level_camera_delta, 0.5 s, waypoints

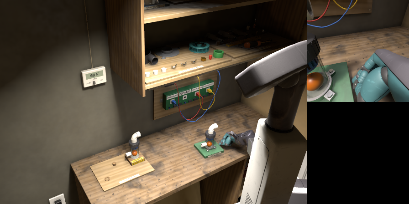R 395 1146 1375, -61 79 9, 14 0 99, 0, tips 22 45 80, 18 47 118, 6 37 88, -9 31 78, -20 32 71. Base. Camera 1160, 0 53 85, 100 0 0

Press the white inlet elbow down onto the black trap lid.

R535465516501502503500t500501500i499503501m500500499r500500500l500500500 B500500500
